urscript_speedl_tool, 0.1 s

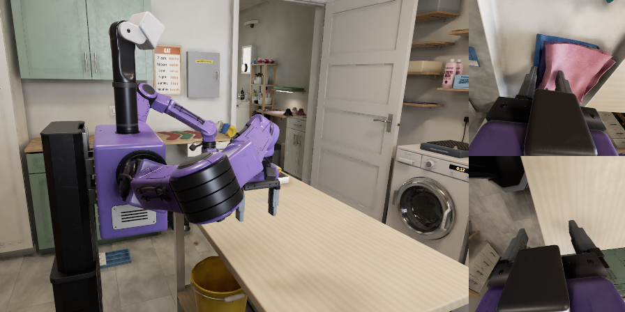R 66 345 774, 0 100 0, 91 0 40, 85. L -112 465 1510, 2 100 -5, 40 -6 -91, 40. Base. Camera 1357, 1 24 97, 100 -2 0

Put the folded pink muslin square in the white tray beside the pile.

speedl(in_tool([0.000, 0.000, 0.000, 0.00, 0.00, 0.00]), a=5) # right
rq_move(24) # right
speedl(in_tool([0.001, -0.030, -0.007, 0.00, 0.00, 0.00]), a=5) # left
rq_move(147) # left
set_base([0.000, 0.000, 0.00])
